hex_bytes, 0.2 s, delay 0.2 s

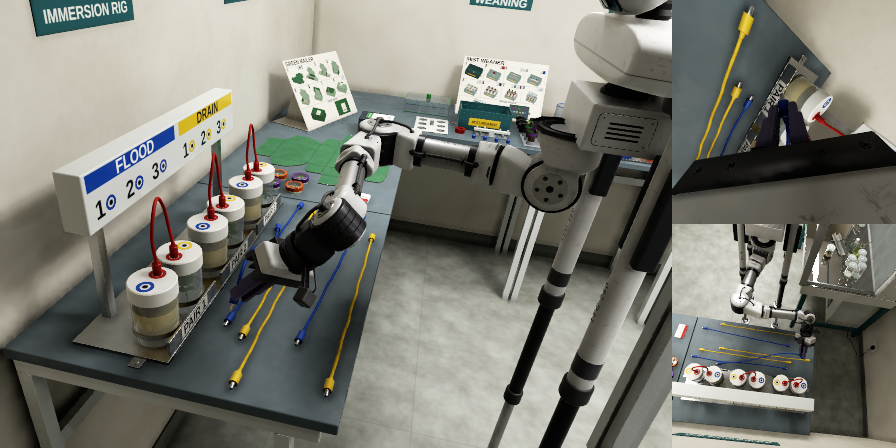R -119 524 686, -69 71 9, -62 -53 -58, 14. Camera 668, 4 48 88, 100 -8 0

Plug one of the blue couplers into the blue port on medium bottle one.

7478F580596275C614FFF
